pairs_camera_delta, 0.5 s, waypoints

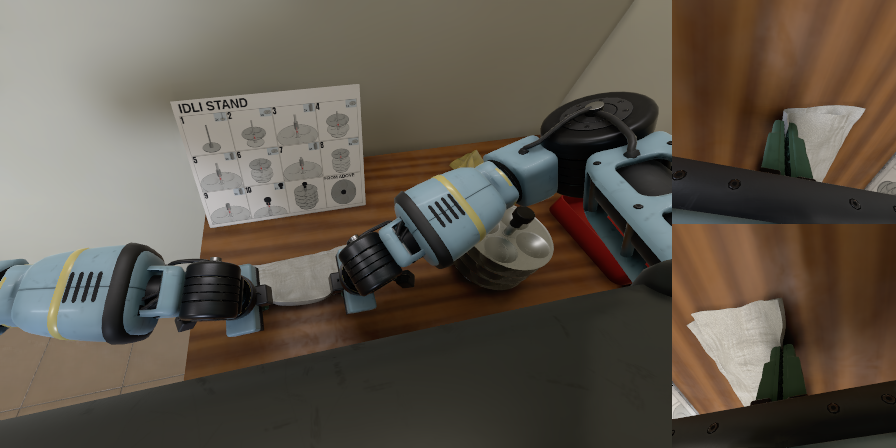R 21 140 566, -13 40 91, 18 91 -38, 2. L -153 166 545, 6 36 93, -20 -91 37, 2. Base. Camera 563, 0 -60 -80

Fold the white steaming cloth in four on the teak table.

R: position x=+1 y=+4 z=-3 grip=+15 | L: position x=+1 y=+3 z=-2 rotation rx=+0.0 ry=-0.5 rz=+0.3 grip=+10
